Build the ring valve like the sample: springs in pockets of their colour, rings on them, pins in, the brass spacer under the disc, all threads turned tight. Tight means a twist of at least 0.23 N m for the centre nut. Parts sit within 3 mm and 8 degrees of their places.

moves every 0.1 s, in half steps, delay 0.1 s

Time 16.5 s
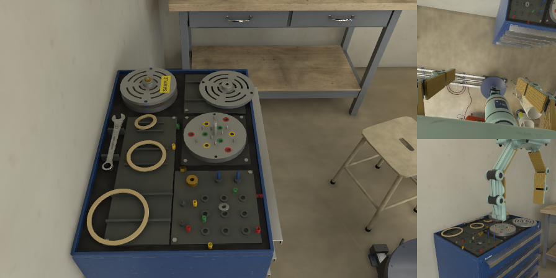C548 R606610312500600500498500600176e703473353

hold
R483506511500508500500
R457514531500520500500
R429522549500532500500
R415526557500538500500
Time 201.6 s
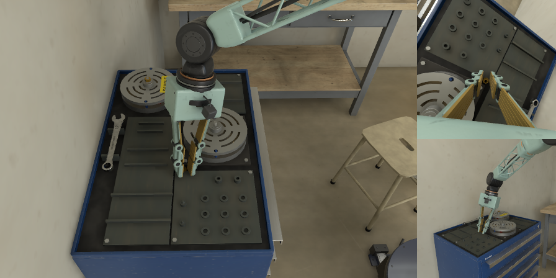C548 R482682387487596474408479467022e597549391

R500502500500500500486
hold
hold
hold
hold
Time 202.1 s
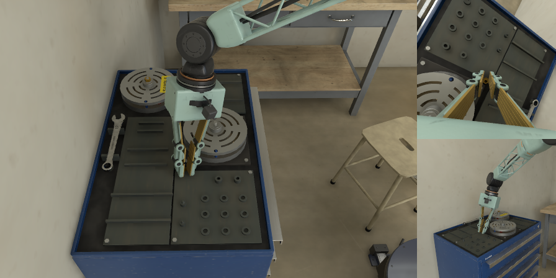C548 R482682387487596474408479467016e597549391

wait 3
R500492500
R500480500
R500462500
R501450502
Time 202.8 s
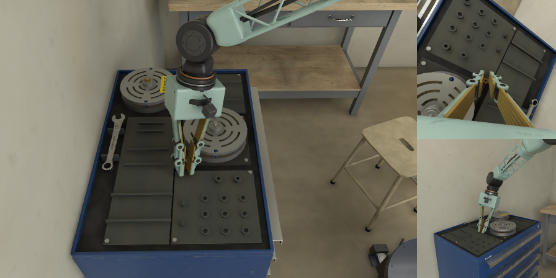C548 R482680387487596474408479467016e598548391

R508436508
R517430519504496498500
R535438537518486501500
R548456554536474504500
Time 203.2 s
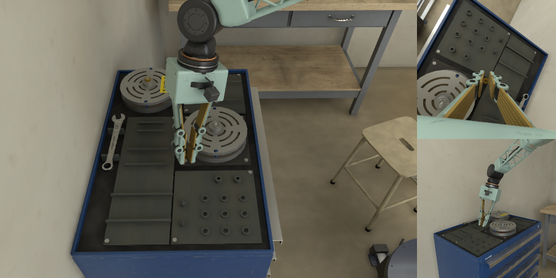C548 R483667389487596475408479466016e602541391

R562474565546468507500
R567488572549466508500
R568498576548468506500
R565500573545470505500
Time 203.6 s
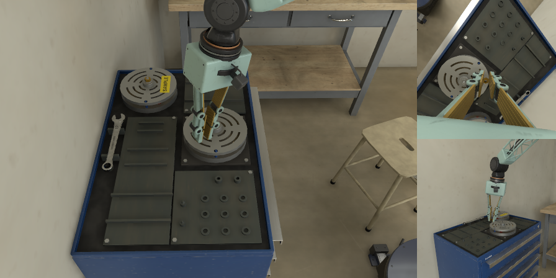C548 R495661401484599497419485443016e613526387

R547510552536478503500
R527522530523488499500
R510520513512496497500
R503510503
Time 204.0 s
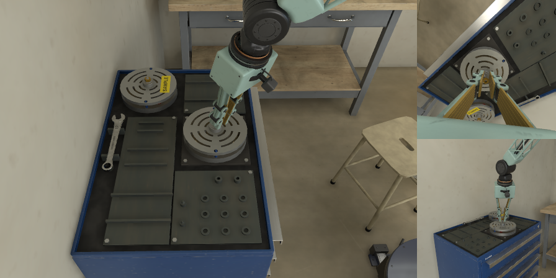C548 R505663413478596517430497428016e621517384

hold
hold
hold
hold
hold
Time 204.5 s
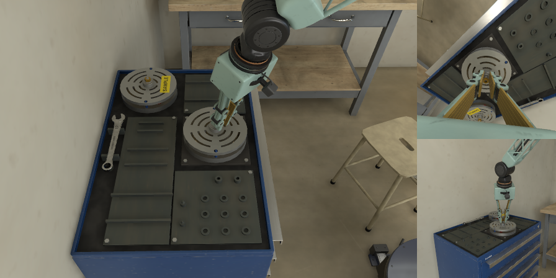C548 R505664413479596519430499428016e620517383

R499506503
R499510503497500499500
R500514500
R500512500
R500508500
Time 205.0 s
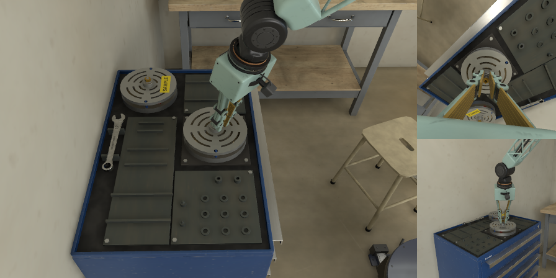C548 R505666413480596518430499428016e620518384

hold
hold
hold
hold
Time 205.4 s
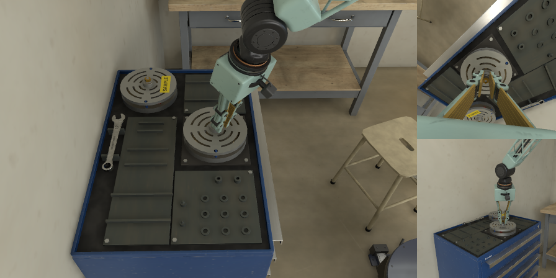C548 R505667413480596518431499428016e619519384

R500500500500500500510
R500500500500500500509
hold
hold
R500498500
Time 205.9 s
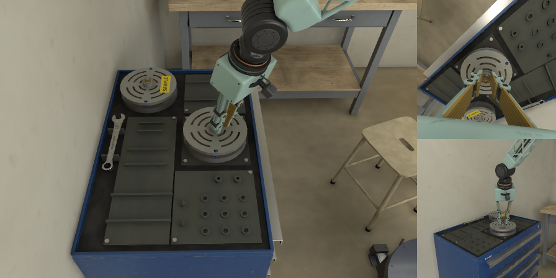C548 R505667413480596518431499428025e619519384

R498484501
R495470504499500498500
R490468513488500486500
R482478518475500471500
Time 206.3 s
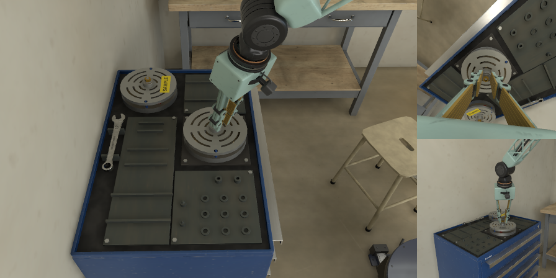C548 R505663414480596518430499428025e620518384

R480498519472500468500
R485514511477500477500
R493516505486500488500
hold
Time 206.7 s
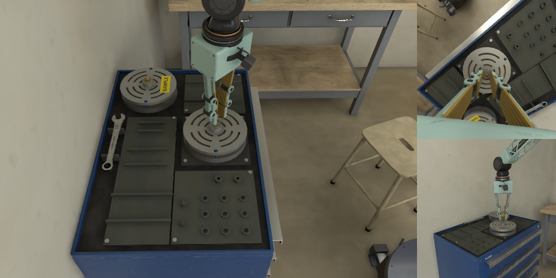C548 R502661417498600502430501428025e610531393

hold
hold
hold
hold
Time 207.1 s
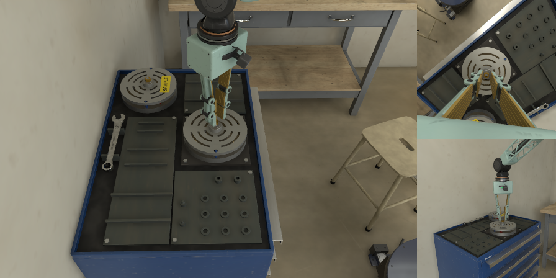C548 R501663417500600500430500428025e608533394

R500502500
R500510500500498500500
R500516500500496500500
R500514500
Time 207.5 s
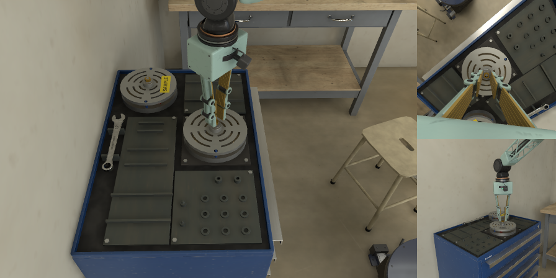C548 R501664417500600500431500428025e608533394

R498510501
hold
hold
R502500499500500500483
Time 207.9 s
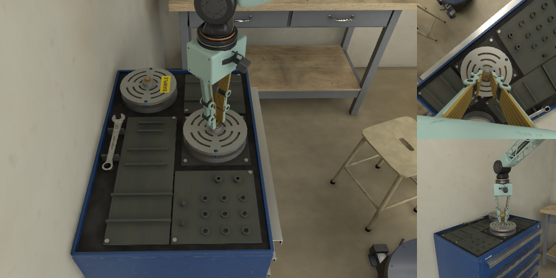C548 R501666417500600500432500427025e608534394

hold
hold
hold
hold
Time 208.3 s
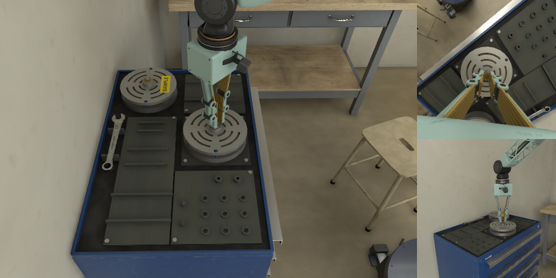C548 R501666417500600500432500427016e608534394

hold
R500500500500528500500
R500500500500556500500
R500500500500574500500
R500500500500580500500
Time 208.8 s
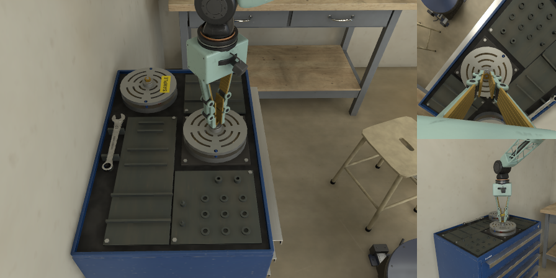C548 R501666417500600500415500447016e608534394

R500500500500584500500
R500500500500584500500
R500500500500584500500
R500500500500584500500
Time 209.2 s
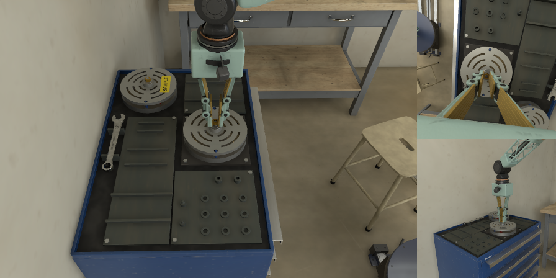C548 R501666417500600500400500506016e608534394

R500500500500584500500
R500500500500584500500
R500500500500584500500
R500500500500584500500
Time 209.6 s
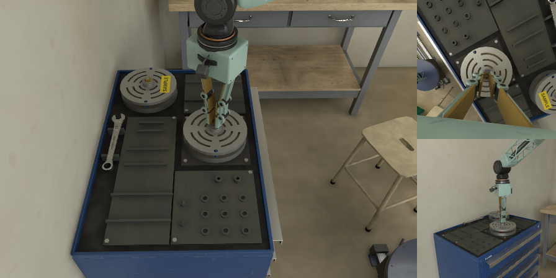C548 R501666417500600500422500563016e608534394

R500500500500584500500
R500500500500584500500
R500500500500584500500
R500500500500586500500
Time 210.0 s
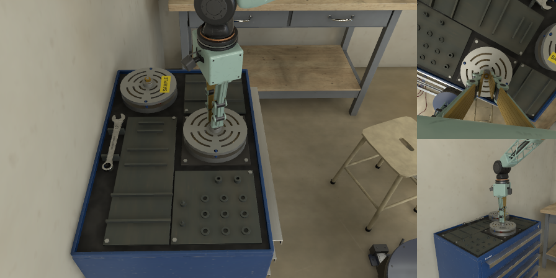C548 R501666417500600500473500596016e607534394

R500500500500584500500
R500500500500584500500
R500500500500584500500
R500500500500584500500
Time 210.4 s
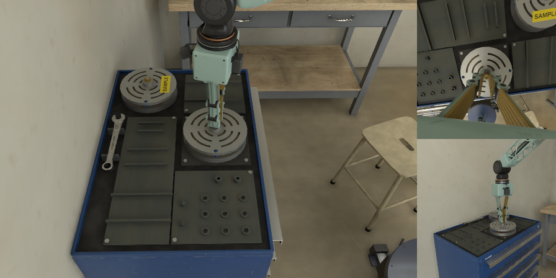C548 R501666417500600500534500594016e607535394

R500500500500584500500
R500500500500584500500
R500500500500584500500
R500500500500586500500
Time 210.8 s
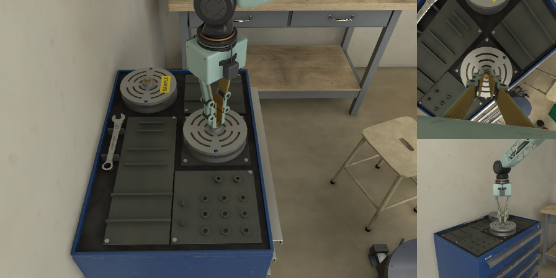C548 R501666417500600500582500557016e607535394

R500500500500584500500
R500500500500584500500
R500500500500584500500
R500500500500584500500
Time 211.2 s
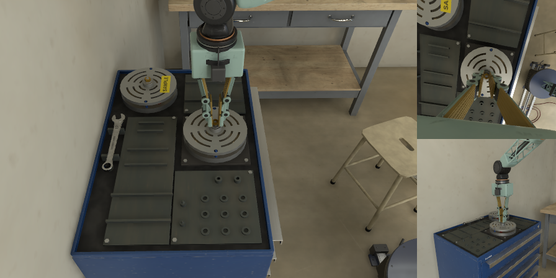C548 R501666417501600500600499498016e607535394

R500500500500584500500
R500500500500584500500
R500500500500584500500
R500500500500584500500
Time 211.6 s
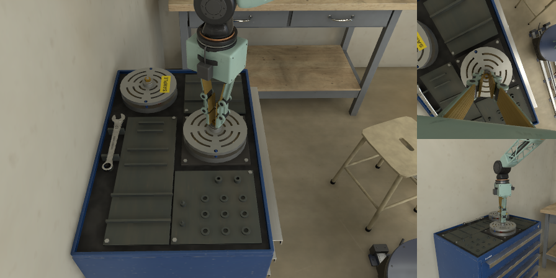C548 R501666417500600500581500441016e607535394

R500500500500586500500
R500500500500584500500
R500500500500580500500
R500500500500574500510
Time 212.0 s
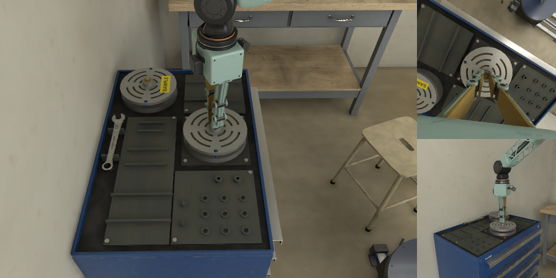C548 R501666417500600500532500405016e607535394

R500500500500552500507
R500500500500524500500
hold
hold
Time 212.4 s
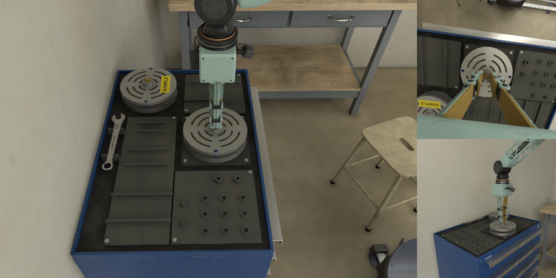C548 R501666417500600500501500400023e607535394

R500500500500480500500
R500500500500454500500
R500500500500432500500
R500500500500422500500
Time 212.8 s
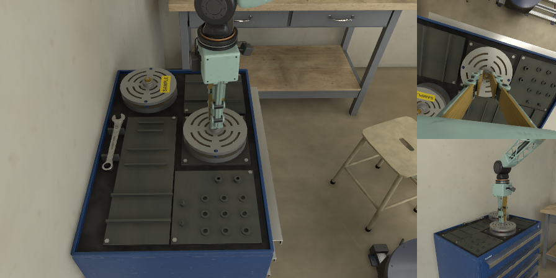C548 R501666417500600500522500403023e607535394

R500500500500418500500
R500500500500416500500
R500500500500416500500
R500500500500416500500
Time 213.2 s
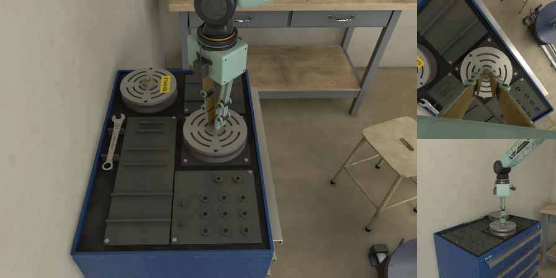C548 R501666417500600500574500433023e607535394

R500500500500416500500
R500500500500418500500
R500500500500418500500
R500500500500416500500
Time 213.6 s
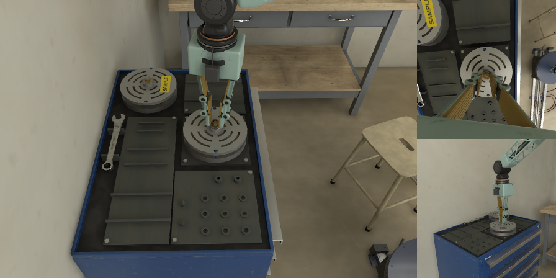C548 R501666417500600500599500487023e607535394

R500500500500416500500
R500500500500416500500
R500500500500416500500
R500500500500418500500
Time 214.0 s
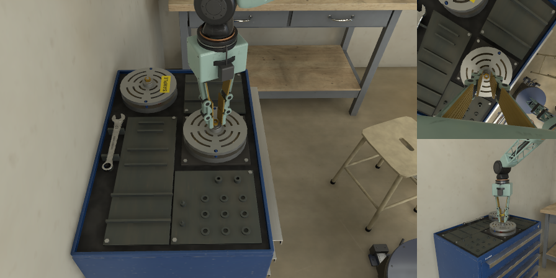C548 R501666417500600500588500547023e607535394

R500500500500418500500
R500500500500416500500
R500500500500416500500
R500500500500418500500
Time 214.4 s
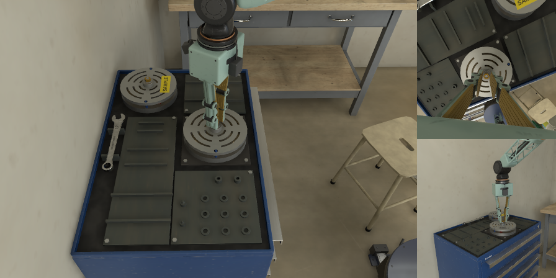C548 R501666417500600500545500589023e607535394

R500500500500418500500
R500500500500416500500
R500500500500416500500
R500500500500416500500
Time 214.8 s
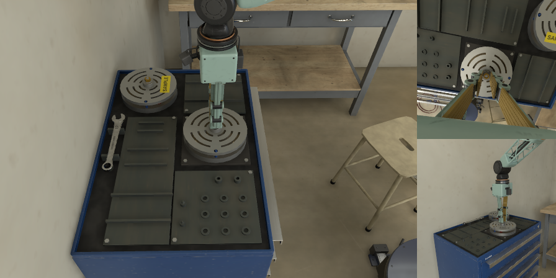C548 R501666417500600500486500599023e607535394

R500500500500418500500
R500500500500418500500
R500500500500416500500
R500500500500416500500
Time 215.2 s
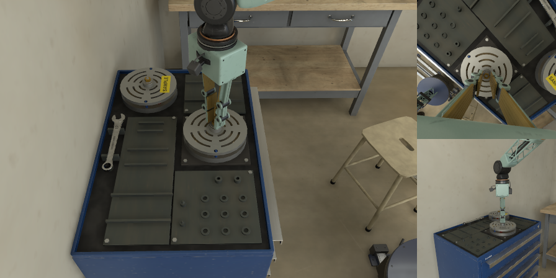C548 R501666417500600500432500573023e607535394

R500500500501418502500
R500500500501418502500
R500500500500416500500
R500500500500416500500
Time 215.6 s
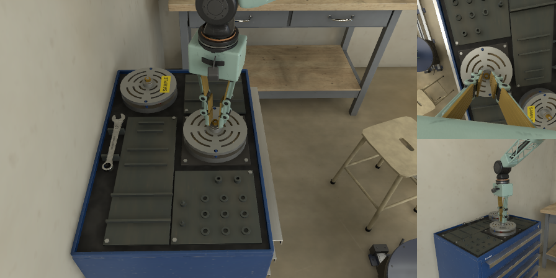C548 R501666417499600500402499520023e608534394

R500500500500416500500
R500498500500422500500
R498500501500428500485
R500502500500452500500
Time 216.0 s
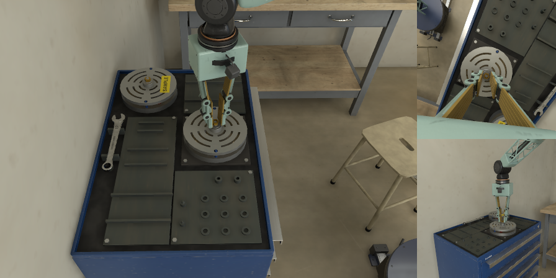C548 R501666417500600500407500462023e608534394

hold
hold
hold
hold
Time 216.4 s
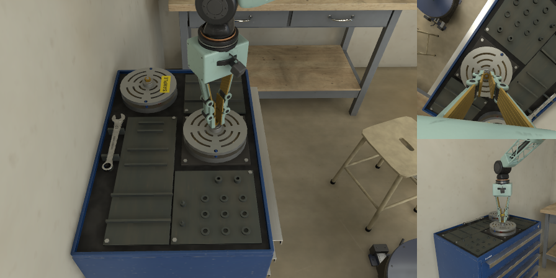C548 R501666417500600500414499449016e608534394

R500500500500528500500
R500500500500558500500
R500500500500576500500
R500500500500580500500
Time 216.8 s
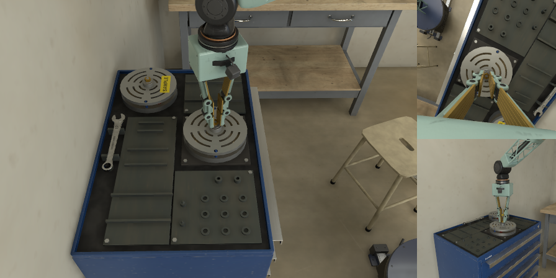C548 R501666417500600500403500474016e608534394

R500500500500582500500
R500500500500584500500
R500500500500584500500
R500500500500584500500
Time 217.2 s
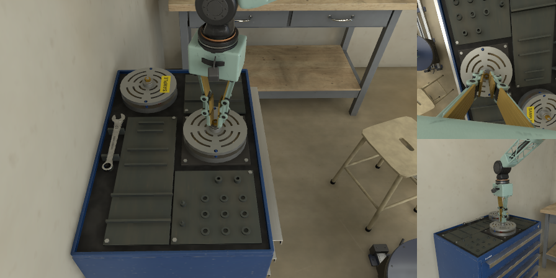C548 R501666417500600500406499534016e608534394

R500500500500582500500
R500500500500582500500
R500500500498584501500
R500500500498584501500
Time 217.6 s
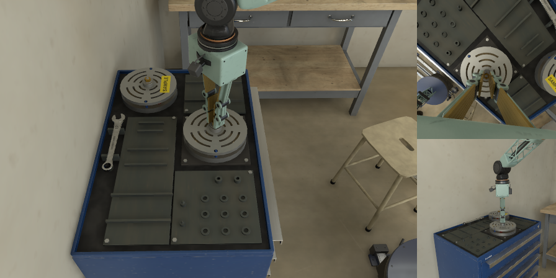C548 R501666417500600501442499582016e608534394

R500500500500584500500
R500500500500584500500
R500500500500584500500
R500500500498582501500
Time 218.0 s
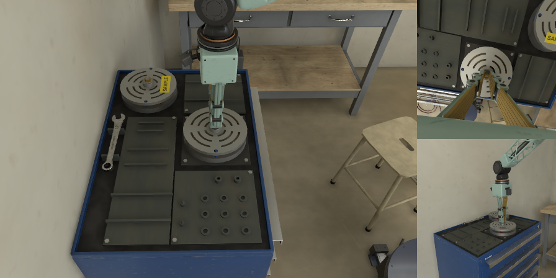C548 R501666417500600500501500600016e608534394

R500500500500582500500
R500500500500584500500
R500500500500584500500
R500500500498584501500
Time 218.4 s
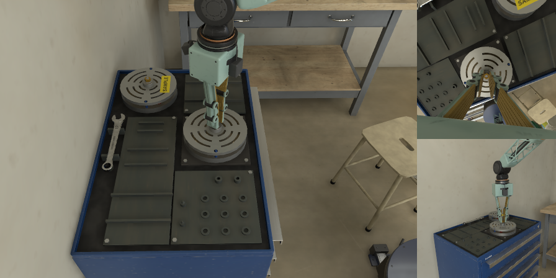C548 R501666417500600500558499581016e607535394

R500500500500584500500
R500500500500584500500
R500500500500582500500
R501500502498582501500
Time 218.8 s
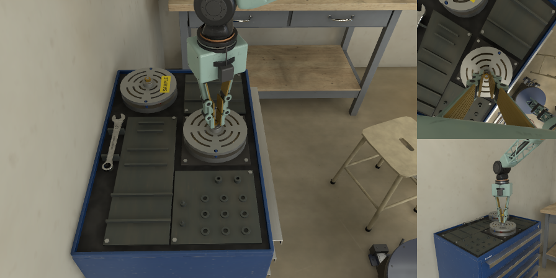C548 R501666417500600500594500533016e607535394

R500500500500584500500
R500500500500584500500
R500500500500584500500
R501500502500584500500
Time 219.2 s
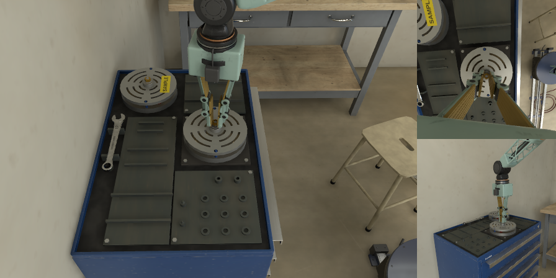C548 R501666417500600500596500473016e607535394

R500500500500584500500
R500500500500582500500
R500500500500582500500
R500500500500584500500
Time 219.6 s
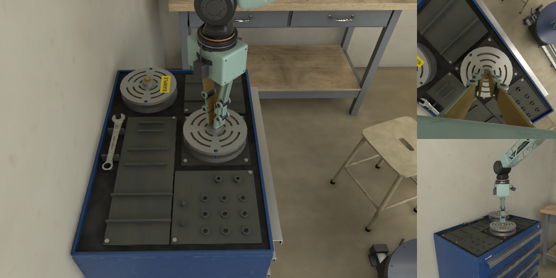C548 R501666417500600500563500423016e607535394

R500500500500582500500
R500500500500576500500
R500500500500564500510
R500500500500536500507
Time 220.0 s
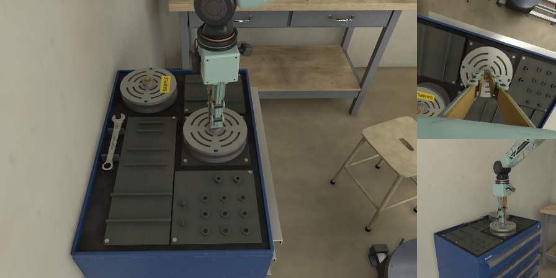C548 R501666417500600500511500401016e607535394

R500500500500512500500
hold
R500500500500490500500
R500500500500464500500
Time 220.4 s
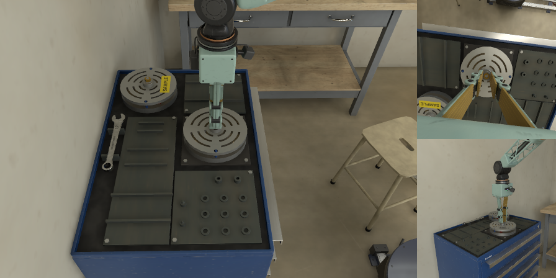C548 R501666417500600500501500400023e607535394

R500500500500440500500
R500500500500424500500
R500500500500418500500
R500500500500418500500
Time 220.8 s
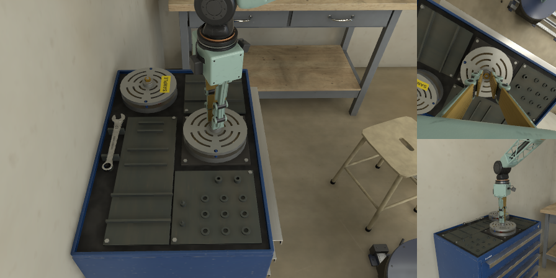C548 R501666417500600500544500410023e607535394

R500500500500418500500
R500500500500416500500
R500500500500416500500
R500500500500416500500
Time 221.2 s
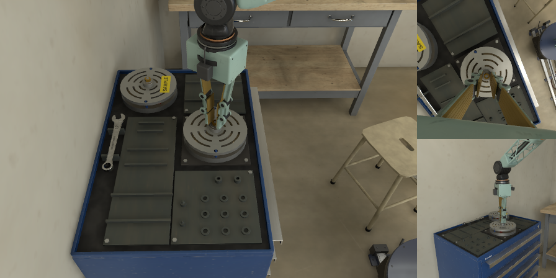C548 R501666417500600500588500452023e607535394

R500500500500418500500
R500500500500418500500
R500500500500416500500
R500500500500416500500
